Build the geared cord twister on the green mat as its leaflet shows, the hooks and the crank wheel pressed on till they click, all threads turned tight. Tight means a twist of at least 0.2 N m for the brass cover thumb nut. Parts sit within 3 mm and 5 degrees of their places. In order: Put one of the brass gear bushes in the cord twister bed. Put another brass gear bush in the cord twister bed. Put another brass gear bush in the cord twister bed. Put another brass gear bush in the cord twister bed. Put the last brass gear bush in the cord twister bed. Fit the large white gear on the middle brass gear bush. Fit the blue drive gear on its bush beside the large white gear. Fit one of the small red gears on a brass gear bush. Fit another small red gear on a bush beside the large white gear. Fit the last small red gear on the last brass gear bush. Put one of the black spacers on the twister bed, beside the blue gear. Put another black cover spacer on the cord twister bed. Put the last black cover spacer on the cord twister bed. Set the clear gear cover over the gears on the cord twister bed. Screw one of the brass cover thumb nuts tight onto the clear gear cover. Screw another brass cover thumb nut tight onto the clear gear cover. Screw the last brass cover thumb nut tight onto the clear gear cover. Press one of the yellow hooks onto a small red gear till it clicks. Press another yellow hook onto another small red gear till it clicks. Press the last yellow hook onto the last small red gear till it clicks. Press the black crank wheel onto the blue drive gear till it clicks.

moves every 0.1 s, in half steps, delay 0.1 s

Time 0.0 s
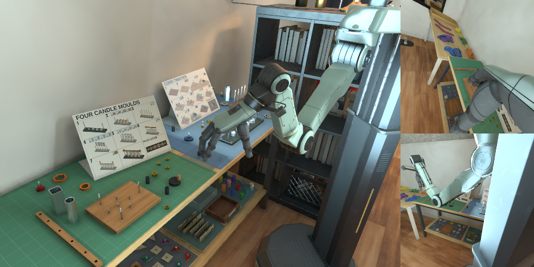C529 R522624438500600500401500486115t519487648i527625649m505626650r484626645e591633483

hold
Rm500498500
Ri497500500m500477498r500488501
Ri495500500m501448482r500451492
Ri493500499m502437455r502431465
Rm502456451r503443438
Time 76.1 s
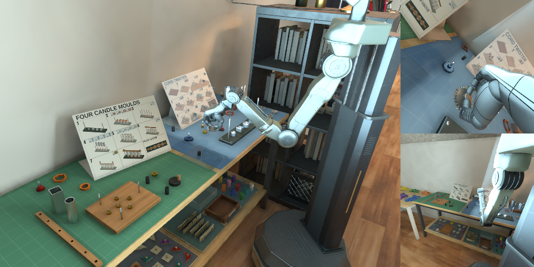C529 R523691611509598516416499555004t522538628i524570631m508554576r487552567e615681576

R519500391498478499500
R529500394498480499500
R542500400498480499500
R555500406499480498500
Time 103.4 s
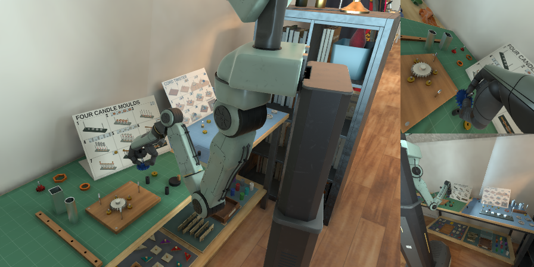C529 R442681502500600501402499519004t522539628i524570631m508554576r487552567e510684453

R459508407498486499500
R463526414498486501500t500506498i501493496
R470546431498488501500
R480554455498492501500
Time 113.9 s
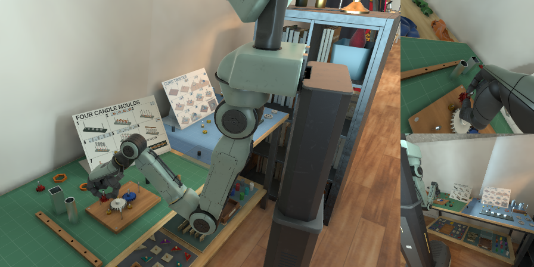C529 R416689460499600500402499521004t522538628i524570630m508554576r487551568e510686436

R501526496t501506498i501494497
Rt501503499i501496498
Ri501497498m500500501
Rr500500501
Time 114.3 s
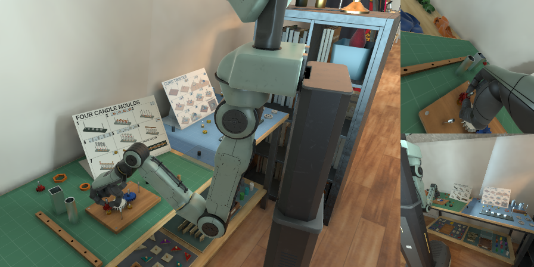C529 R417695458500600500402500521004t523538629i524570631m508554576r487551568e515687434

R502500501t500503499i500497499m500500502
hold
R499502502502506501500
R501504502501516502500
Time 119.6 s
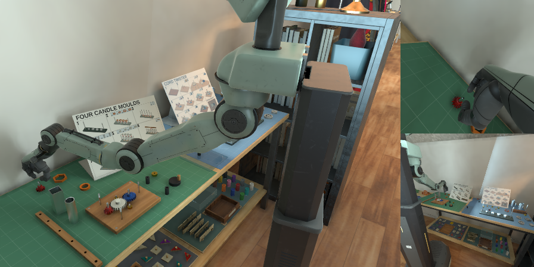C529 R336696496500600500408500538013t522534629i523579631m508552590r487548580e446641459

R500502500
R499514498
R497528497500498500500
R497534497
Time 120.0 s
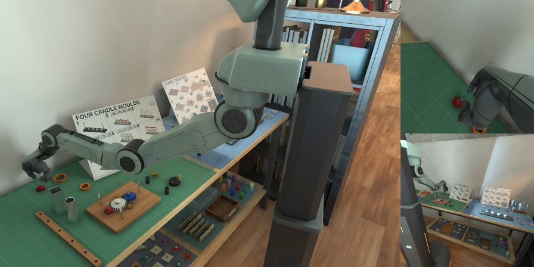C529 R336697496500600500408500538013t522534629i523579631m508552590r487548580e447641459

R498532499
R501528498
R500522500
R500516500
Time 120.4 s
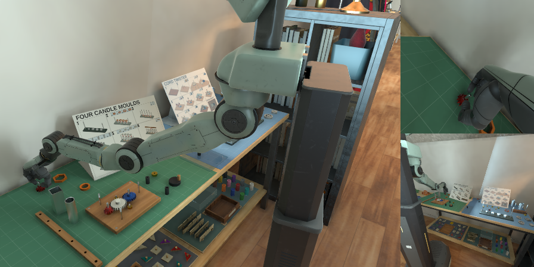C529 R335704495500600500407500537013t522534629i523579631m508552590r487548580e446640459

R500510500
hold
hold
hold
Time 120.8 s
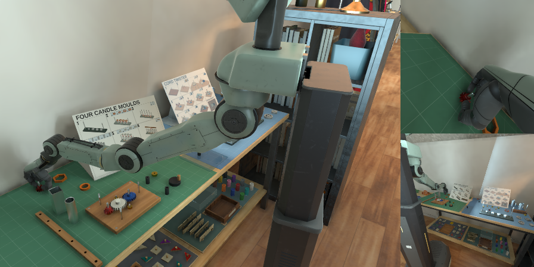C529 R335707495500600500407500537013t522534629i523579631m508552590r487548580e446640459

Rt500502500i500497500
Rt500505500i501495500
Ri501495500
Ri501495500
Ri500495500
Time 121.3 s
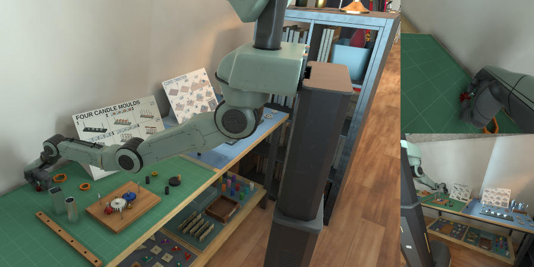C529 R335707495500600500407500537007t522537629i524575631m508552590r487548580e446640459

Rt500496500i500495500
Rt500499499i500498499
Rt501504498i501497498m500500497r500500497
Rt501508497i501496497m500500496r500500496
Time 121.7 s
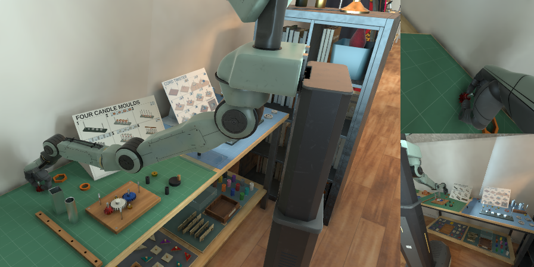C529 R335707495500600500407500537007t522535629i524571631m508552590r487548580e446640459

Ri501495497m500500496
Rt500507498i501493497m500500496r500500497
Rm500500496r500500497
R500494500m500500496r500500497
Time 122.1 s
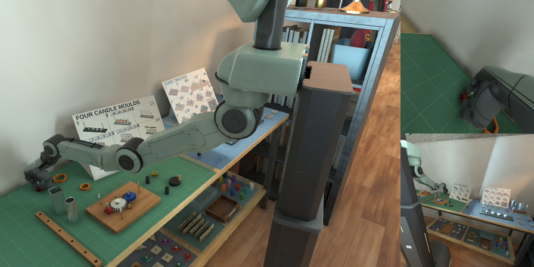C529 R335707495500600500407500537004t523539628i524571630m508552585r487549575e446640459

R500488500m500500496r500501497
R501478496t501507497m500500496r500501497
R503464488498498499500
R505454470500492500500m500501497r500501497
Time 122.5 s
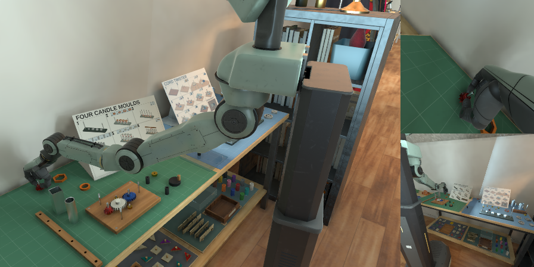C529 R335704495500600500407500537003t522539628i524570630m508553579r487549571e446641459

R510456438500480500500
R515466413500472500500
R519474401500470500500t501506498i501493497m500501499r500501499
R520478397499470498500
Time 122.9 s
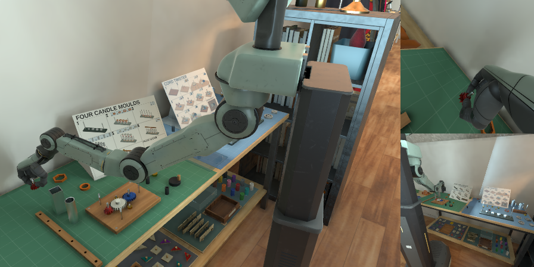C529 R338695483499600500403499525004t522539628i524570630m508554576r487550568e450648454

R519478399499470498500
R519478399499470498500
R526482397499470498500
R532482399498470499500
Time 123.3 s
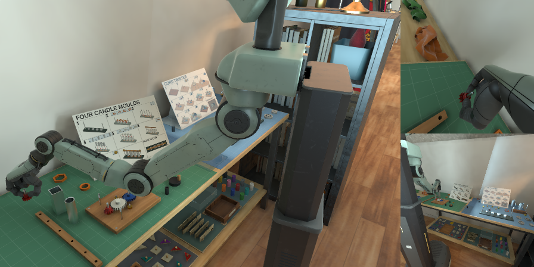C529 R342690460499600500400499502004t522539628i524570631m508554576r487551568e454655446

R537484402498468499500
R543486404499468498500
R548490408499470498500
R554492409499470498500
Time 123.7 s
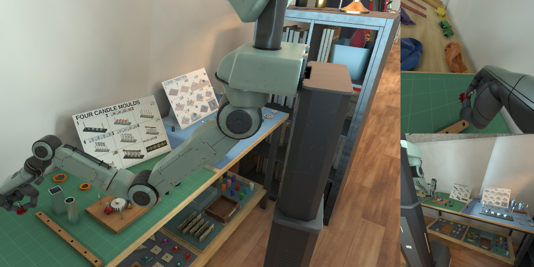C529 R350686438499600500402499479004t522539628i524570631m508554576r487551568e459661439

R557492411499470498500
R559494413498470499500
R563496414498470499500
R566496417499470498500
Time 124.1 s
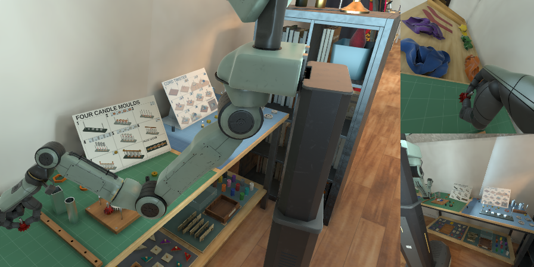C529 R363685419499600500409499458004t522539628i524570631m508554576r487551568e465667433

R567498420499468498500
R569498420499468498500
R573500421499470498500
R573500421499470498500
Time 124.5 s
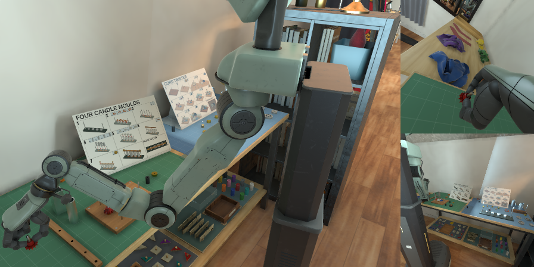C529 R378684401499600500422499438004t522539628i524570631m508554576r487551568e472672427

R573500423501470498500
R574502424501470498500
R574502424499470498500
R574500424499468498500
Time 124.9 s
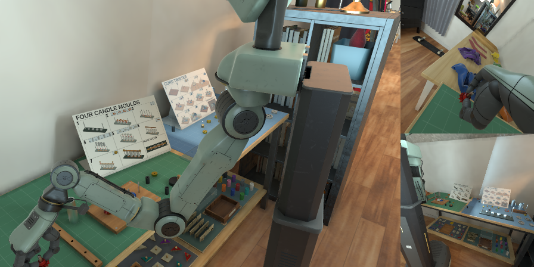C529 R394684383499600501438500422004t522539628i524570631m508554576r487551568e479675422

R574500424499468498500
R574502424499470498500
R573500423498470499500
R574500424499470498500
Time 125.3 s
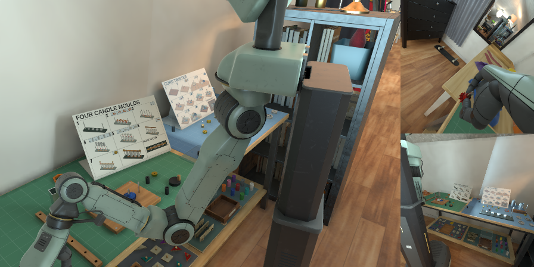C529 R411684367499600500458500409004t522539628i524570631m508554576r487551568e485678417

R574500424501470498500
R573500423500470500500
R574500424498470499500
R574500426499470498500
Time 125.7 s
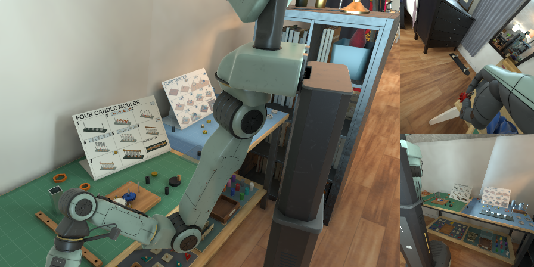C529 R427684350499600501480500402004t522539628i524570631m508554576r487551568e490679411

R574500426499470498500
R573500423499470498500
R573500423498470499500
R574500426498470499500
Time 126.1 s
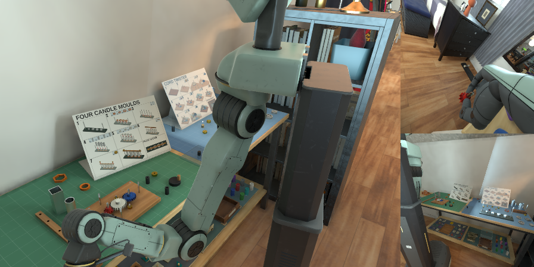C529 R444684333499600500503500400004t522539628i524570631m508554576r487551568e493678404

R574500426499470498500
R571500427499472498500
R566498430498474499500
R559500440500476500500
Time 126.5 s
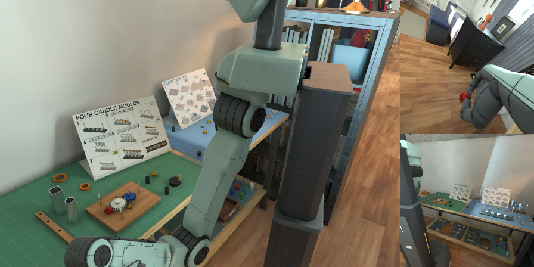C529 R460684316500600500525500403004t522539628i524570631m508554576r487551568e495676396

R545500455498482499500
R527500471498488499500
R512498487
hold
